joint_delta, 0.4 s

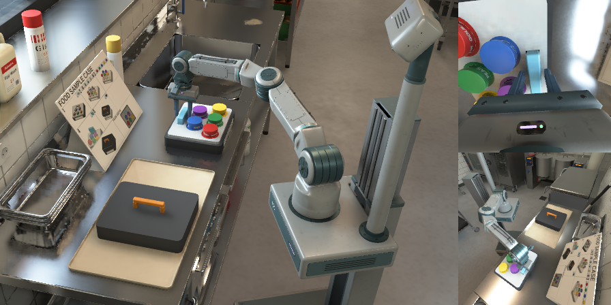R joints -94 -77 -106 53 -70 85 -101, 391 -601 73, 1 -1 -100, 91 -41 1, 40. Torso joints 540. Base. Camera 653 1225 1217, -20 -79 -58, -98 21 4

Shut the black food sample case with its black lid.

R504527510519514518535500 B500500500
